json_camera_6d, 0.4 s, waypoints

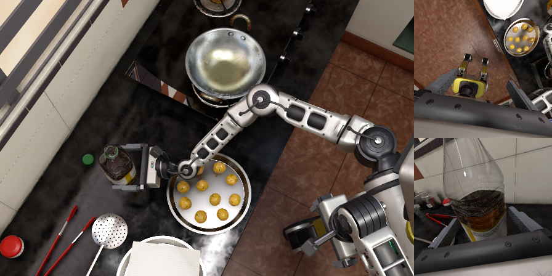R -256 87 1369, -98 3 18, 4 -94 35, 110. L 250 202 976, -4 35 94, -30 -90 32, 110. Camera 1436, 4 -35 -94
{"right": {"position": [-0.256, 0.087, 1.369], "rotation": [-0.176, -0.350, -0.920, 0.039, -0.936, 0.349], "gripper": 0.110}, "left": {"position": [0.250, 0.202, 0.976], "rotation": [-0.953, 0.270, -0.139, -0.301, -0.898, 0.321], "gripper": 0.110}}

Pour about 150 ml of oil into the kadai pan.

{"right": {"position": [-0.268, 0.087, 1.371], "rotation": [-0.178, -0.350, -0.920, 0.039, -0.936, 0.349], "gripper": 0.110}, "left": {"position": [0.250, 0.202, 0.976], "rotation": [-0.953, 0.270, -0.138, -0.301, -0.898, 0.321], "gripper": 0.110}}
